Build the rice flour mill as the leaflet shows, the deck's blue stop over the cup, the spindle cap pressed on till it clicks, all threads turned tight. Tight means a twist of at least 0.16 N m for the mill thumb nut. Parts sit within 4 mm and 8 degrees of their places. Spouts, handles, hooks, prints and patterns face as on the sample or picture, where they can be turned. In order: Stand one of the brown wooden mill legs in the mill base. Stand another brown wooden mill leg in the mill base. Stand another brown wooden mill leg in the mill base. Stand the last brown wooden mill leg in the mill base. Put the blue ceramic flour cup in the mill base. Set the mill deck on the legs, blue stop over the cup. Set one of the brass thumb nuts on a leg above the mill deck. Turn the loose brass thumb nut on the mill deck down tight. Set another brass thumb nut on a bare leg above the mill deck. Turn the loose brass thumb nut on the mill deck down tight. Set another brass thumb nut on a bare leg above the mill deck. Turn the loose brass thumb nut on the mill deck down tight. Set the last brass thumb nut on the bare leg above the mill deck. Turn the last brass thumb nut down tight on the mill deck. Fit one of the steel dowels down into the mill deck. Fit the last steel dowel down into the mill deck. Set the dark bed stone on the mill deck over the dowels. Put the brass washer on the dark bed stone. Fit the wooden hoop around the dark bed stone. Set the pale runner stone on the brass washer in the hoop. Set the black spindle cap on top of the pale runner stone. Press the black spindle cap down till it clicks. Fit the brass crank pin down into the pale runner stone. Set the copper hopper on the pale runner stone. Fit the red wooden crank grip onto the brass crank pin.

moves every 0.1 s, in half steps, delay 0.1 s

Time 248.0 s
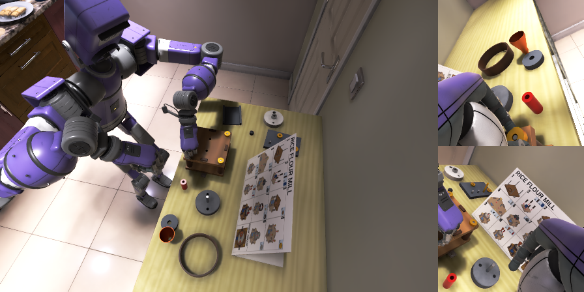C557 R452658331500600500599500512028t515517624i515576625m506544574r490540566e363640308 L474705373500600500491500600007t523468624i515437625m507455563r489457556e497660468

L506502499500524500500
L503502499t491461479i509543474
hold
hold
L504502498500516500500t489462480
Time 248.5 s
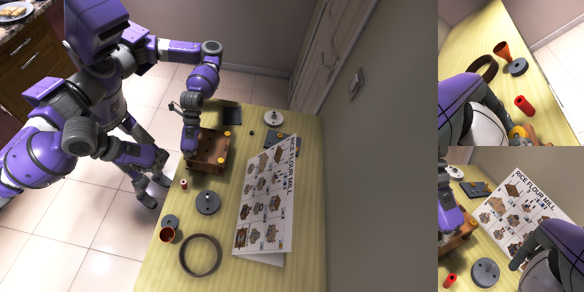C557 R452658331500600500599500512028t515517624i515576625m506544574r490540566e363640308 L474705373500600500508500600006t527468623i515438625m507455563r489457556e497659469

L504502498500532500500
L505500496500540500500t487462480i509544473
L508500496500536500500i509545472
L512500496500524500500
Lt487463480
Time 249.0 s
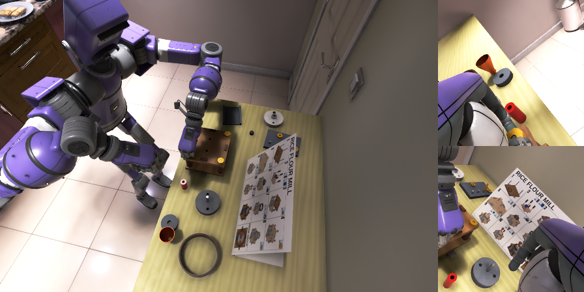C557 R451658331500600500599500512028t515517624i515576625m506544574r490540566e363640308 L473705372500600500532500595005t526467623i515438625m507455563r489457556e497661467

hold
hold
L513500494499516497500t486464480i509545471
L512500493501528498500
L512500493500524500500
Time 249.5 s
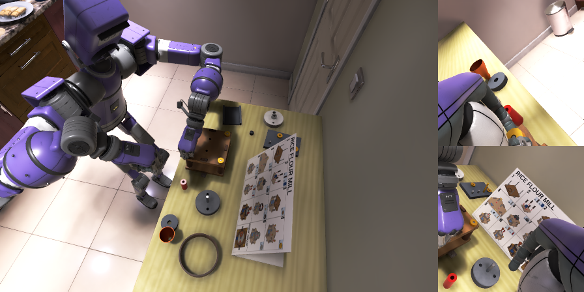C557 R452658331500600500599500512028t515517624i515576625m506544574r490540566e363640308 L473705372500600500542500591005t527466623i515438625m507455563r489457556e496662466

hold
Li508546470
hold
L511500495501504498500
L511500495501516498500
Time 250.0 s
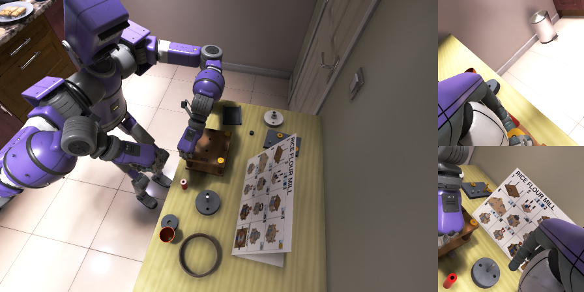C557 R452658331500600500599500512028t515517624i515576625m506544574r490540566e363640308 L473705372499600500548500588004t528465622i515438625m507455563r489457556e496662465

L511500495501528498500
L509500494501524498500e499494480
Lt493465481i510543475e499494490
hold
hold
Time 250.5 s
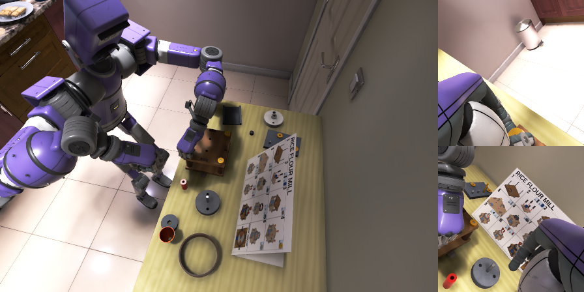C557 R452658331500600500599500512028t515517624i515576625m506544574r490540566e363640308 L473705372500600500559500580000t532462621i515438625m507455563r489457556e496662463

L508498496501518498500
L508498496501530498500
L506500494503522499500
L507500497503510499500t486480489
hold
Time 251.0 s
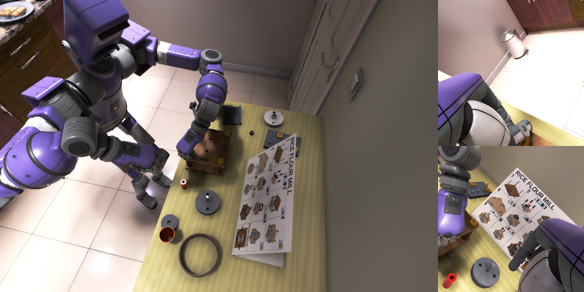C557 R452658331500600500599500512028t515517624i515576625m506544574r490540566e363640308 L473705371500600500570500571000t536452617i515440625m507455562r489457556e496663460

hold
L506500499501514498500
L506500499500528500500
L504500501502524501500
hold
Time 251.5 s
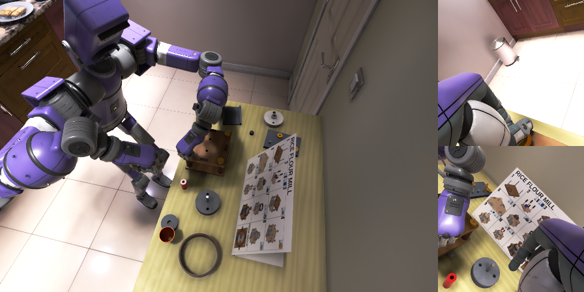C557 R452658331500600500599500512028t515517624i515576625m506544574r490540566e363640308 L473705371500600499579501561000t538450616i516441625m507455562r489457556e495664456

hold
L502500501500500500500
hold
hold
hold
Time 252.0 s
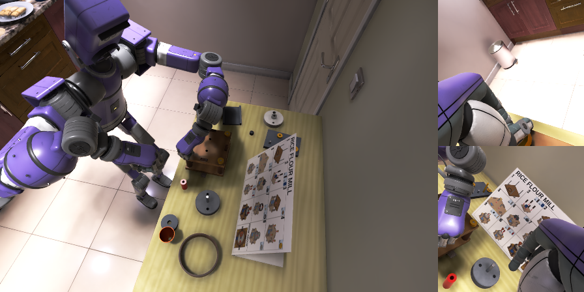C557 R452658331500600500599500512028t515517624i515576625m506544574r490540566e363640308 L473705371500600498579501561000t538450616i516441625m507455562r489457556e495665457

L500500500500500500500
hold
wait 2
Lt487482490
Lt487486493i507535480m500500501r500500501
Lt485503503i503515493m500502504r501502505
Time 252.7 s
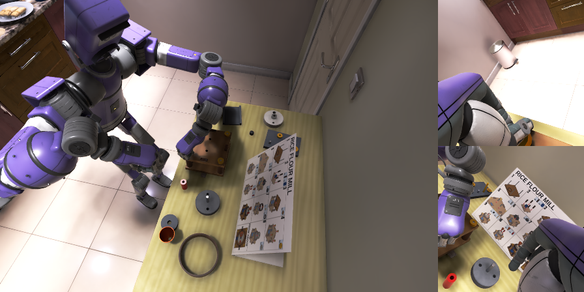C557 R452658331500600500599500512028t515517624i515576625m506544574r490540566e363640308 L473705371500600497579502561000t538450616i516442625m507455562r489457556e495665457

Lt482523508i500491500m500501509r501501505
Lt482530508i499482501m499501509r501502507
Lt483534507i499480501r500501506
Lt482537506i499490501m500500502
Lt479539505m500500502
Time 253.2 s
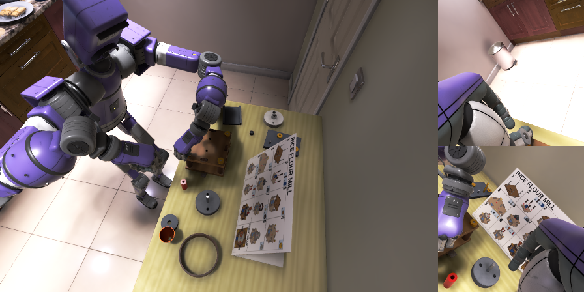C557 R451658331500600500599500512028t515517624i515576625m506544574r490540566e363640308 L471705371499600498579502561002t533459618i515427625m506457572r490460564e495665456

Lt477538503i500501500
Lt478517499
Lt495493500i500501500
Lt503485501
Lt508485501
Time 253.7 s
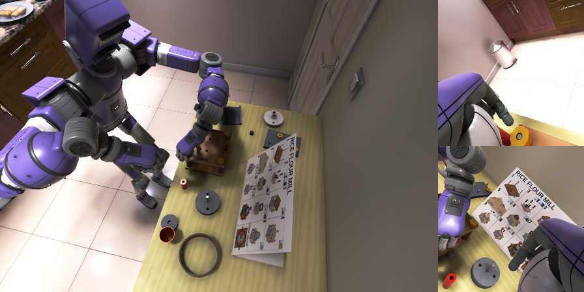C557 R452658331500600500599500512028t515517624i515576625m506544574r490540566e363640308 L473705371500600498579501561036t507492624i515425625m506457574r490460566e495664457

Lt507489500
Lt506491500
hold
hold
L499502504502500501500
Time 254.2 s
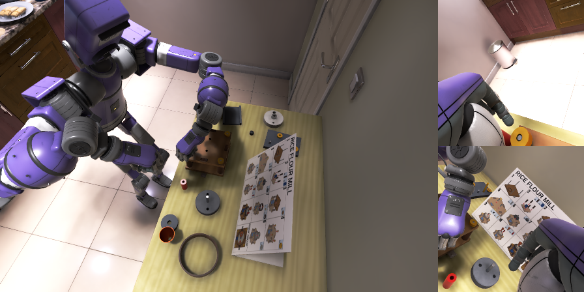C557 R452658331500600500599500512028t515517624i515576625m506544574r490540566e363640308 L473705371500600498579501561022t516478624i515425626m506457574r490460566e495664456

L497502512503502499500
L497500512504502498500t501500500
Lt501501500
Lt500503500
L500500500t499503500
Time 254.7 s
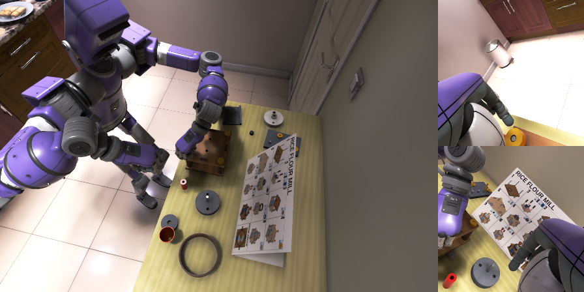C557 R452658331500600500599500512028t515517624i515576625m506544574r490540566e363640308 L473705373501600500580499560024t516480624i515425626m506457574r490460566e495664457

hold
Lt499502500
hold
L500492500
L502478501
L511470505499494502500
L524470511499484504500
L539480517499474504500
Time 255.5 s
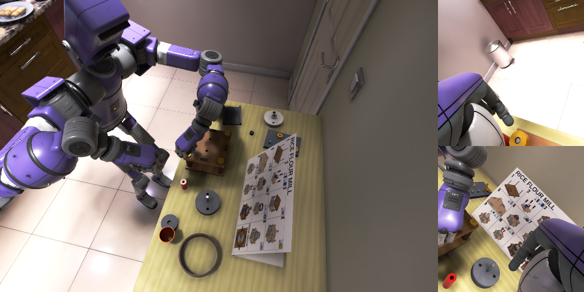C557 R452658331500600500599500512028t515517624i515576625m506544574r490540566e363640308 L474702373500600500579500561025t516481624i515425626m506457574r490460566e496662458

L552490523498468506500
L560498526498466506500
L563500528498462506500e502496552
L562500527498462506500e499494548
L563500528497462508500e498498547
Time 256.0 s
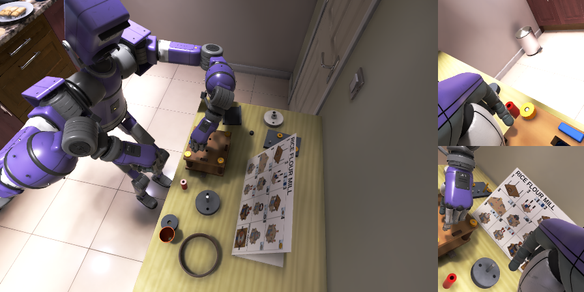C557 R452658331500600500599500512028t515517624i515576625m506544574r490540566e363640308 L489699379495600498555505583025t516481624i515425626m506457574r490460566e496661472

L563500528497464508500
L563502528498464506500
L563500528498462506500
L560500526498464506500
L562500527500464507500
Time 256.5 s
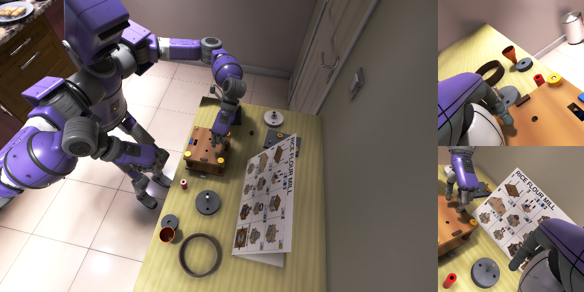C557 R452658331500600500599500512028t515517624i515576625m506544574r490540566e363640308 L504699386490599494527509596025t516481624i515425626m506457574r490460566e495662481

L563500528498462506500
L560500528498464506500
L560500528498464506500e496490524
L563500528498462506500
L562498527498464506500
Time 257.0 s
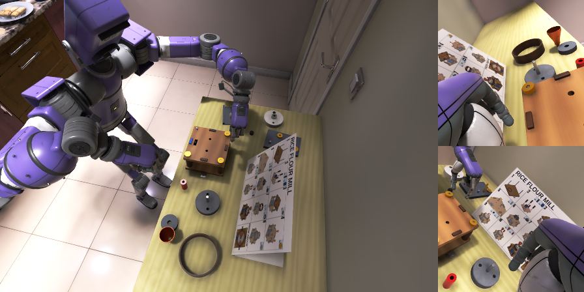C557 R452658331500600500599500512028t515517624i515576625m506544574r490540566e363640308 L522699394486598488490511599025t516481624i515425626m506457574r490460566e494661489

L562498527498464506500
L562500527498464506500
L562500529498462506500
L560500528498462506500
L562500527498464506500
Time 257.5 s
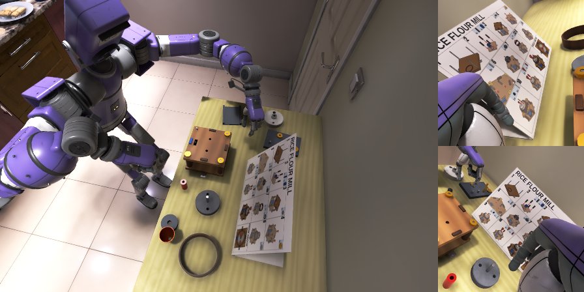C557 R452658331500600500599500512028t515517624i515576625m506544574r490540566e363640308 L536698400485597482460511591025t516481624i515425626m506457574r490460566e493660492

L560502526498464506500
L560506526498462506500
L559512527499464504500e501492498
L557520526498464506500
L555526525498462506500
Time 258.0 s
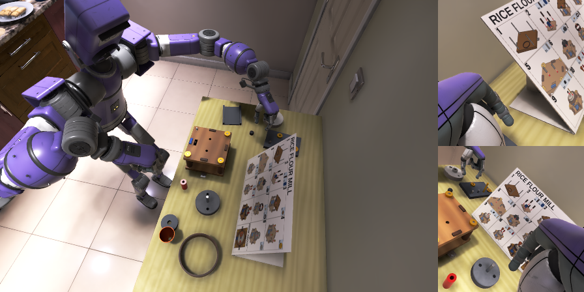C557 R452658331500600500599500512028t515517624i515576625m506544574r490540566e363640308 L554700408487596475429508570025t516481624i515425626m506457574r490460566e493659491

L554532524498462506500
L553532526498464506500
L553532526498464506500
L552532523499464504500
L550530522499466504500
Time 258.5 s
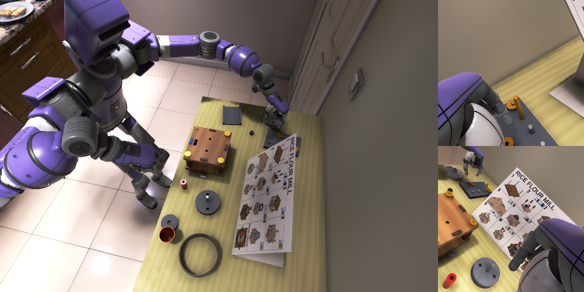C557 R452658331500600500599500512028t515517624i515576625m506544574r490540566e363640308 L567707413489595470411504545025t516481624i515425626m506457574r490460566e494661488

L541524518499472504500
L532520517499476504500
L522514510501482503500
L513508506
hold
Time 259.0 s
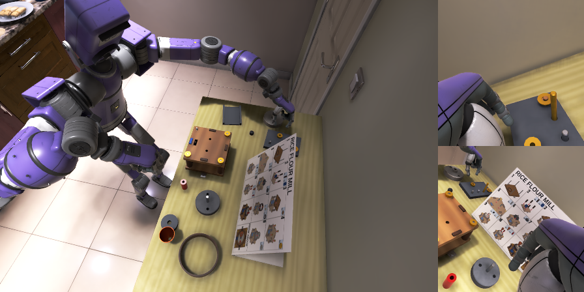C557 R452658331500600500599500512028t515517624i515576625m506544574r490540566e363640308 L578714418493594467402500521025t516481624i515425626m506457574r490460566e495663481

L502500501500498500500
L500500500
L500500500500500500500
hold
hold
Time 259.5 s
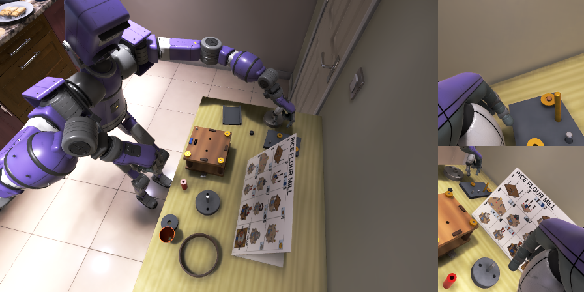C557 R452658331500600500599500512028t515517624i515576625m506544574r490540566e363640308 L578714418493594467402500520025t516481624i515425626m506457574r490460566e495663481

L498506496
L499512490
L499524483
L498536477
L497542479
